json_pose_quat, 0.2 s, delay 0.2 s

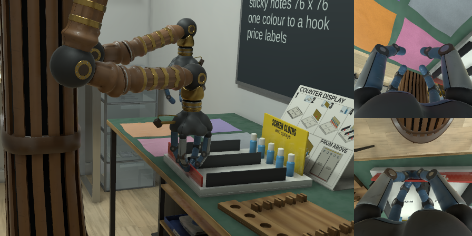R 330 -102 57, 1 1 -100, 73 69 2, 7, tips 0 -17 178, 13 -3 177, -1 10 177, -11 -1 178. L 470 331 178, 0 0 -100, 97 -26 0, 60, tips 0 40 179, 40 0 179, 0 -40 179, -40 0 179. Base. Camera -239 -1459 548, 35 91 -23, 94 -35 4
{"right": {"position": [0.330, -0.102, 0.057], "rotation": [0.004, 0.396, 0.918, 0.009], "gripper": 0.007, "thumb": [0.000, -0.017, 0.178], "index": [0.013, -0.003, 0.177], "middle": [-0.001, 0.010, 0.177], "ring": [-0.011, -0.001, 0.178]}, "left": {"position": [0.470, 0.331, 0.178], "rotation": [0.000, 0.794, 0.608, 0.001], "gripper": 0.060, "thumb": [0.000, 0.040, 0.179], "index": [0.040, 0.000, 0.179], "middle": [0.000, -0.040, 0.179], "ring": [-0.040, 0.000, 0.179]}, "base": [0.000, 0.000, 0.000]}

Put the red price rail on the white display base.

{"right": {"position": [0.330, -0.102, 0.059], "rotation": [0.004, 0.396, 0.918, 0.005], "gripper": 0.000, "thumb": [-0.004, -0.002, 0.169], "index": [-0.003, 0.012, 0.167], "middle": [0.000, -0.023, 0.152], "ring": [0.019, -0.008, 0.155]}}
